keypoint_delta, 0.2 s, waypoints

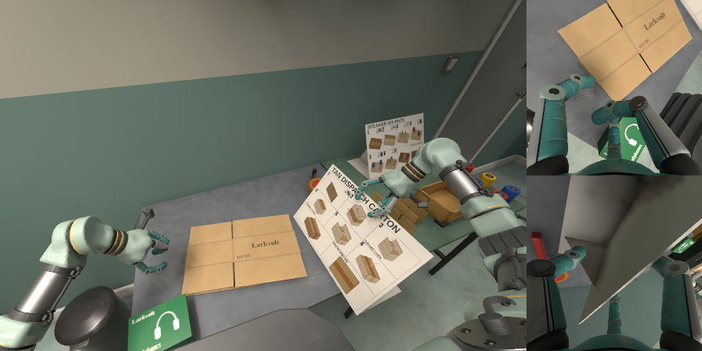R 354 524 465, -53 85 -3, -80 -51 -33, 73, tips 0 -54 147, 34 21 147, -34 21 147. L -293 592 337, 45 83 32, 88 -48 -1, 52, tips 0 -23 110, 35 -19 147, -34 -19 147. Base. Head -18 40. Camera 761, 0 65 76, 100 0 0

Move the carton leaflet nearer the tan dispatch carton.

R500500500496498499506504503t500511500i500496500m500497499 L500500500496502500504498500t500500501i500500500m500500500 B500500500
